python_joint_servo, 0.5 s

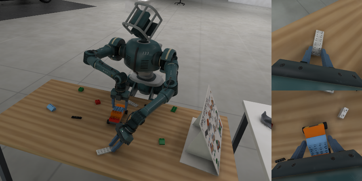R joints 94 5 -98 82 95 -83 -116, 453 47 68, 1 0 -100, -21 98 0, 73. L joints 82 22 -98 41 -66 41 -33, 726 159 16, 49 -43 -76, -65 -76 0, 31. Torso joints 232. Base. Camera 1407 548 828, -80 -33 -50, -42 90 7
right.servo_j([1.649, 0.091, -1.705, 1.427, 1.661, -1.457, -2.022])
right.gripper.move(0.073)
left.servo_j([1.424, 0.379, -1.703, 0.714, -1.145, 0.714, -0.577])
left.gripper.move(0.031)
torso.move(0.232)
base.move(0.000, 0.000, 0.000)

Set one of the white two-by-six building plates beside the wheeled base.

right.servo_j([1.705, 0.114, -1.664, 1.435, 1.707, -1.512, -1.974])
left.servo_j([1.500, 0.462, -1.746, 0.881, -1.189, 0.713, -0.455])
left.gripper.move(0.000)
